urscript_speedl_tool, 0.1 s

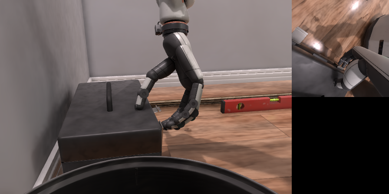R 15 237 560, -61 71 -35, 78 61 -12, 57, tips 19 27 176, 30 105 178, 6 105 178, -18 106 173, -39 108 155. Camera 405, -1 33 94, 100 3 0

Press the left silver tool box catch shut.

speedl(in_tool([0.007, 0.024, 0.003, 0.00, 0.00, 0.00]), a=5)
rq_move(172)
set_thumb([0.000, 0.000, 0.000])
set_index([0.000, 0.000, 0.000])
set_middle([0.000, 0.000, 0.000])
set_ring([0.000, 0.000, 0.000])
set_little([0.000, 0.000, 0.000])
